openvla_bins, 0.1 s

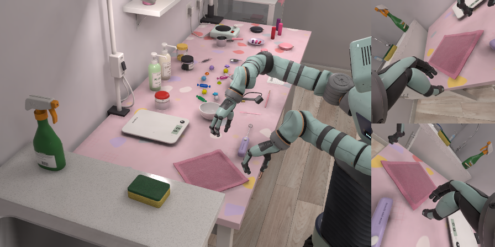R 125 28 1456, -7 86 50, -74 29 -60, 30, tips 13 18 104, 18 60 105, 3 61 105. L 216 141 1300, -6 83 55, 99 -1 12, 31, tips 13 -18 104, 18 -61 105, 4 -61 105. Camera 917, 1 -83 -56

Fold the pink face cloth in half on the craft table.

128 127 129 130 130 129 96 128 128 128 128 128 128 128 128 128 128 127 127 128 128 128 98 128 128 128 128 128 128 128 128 128
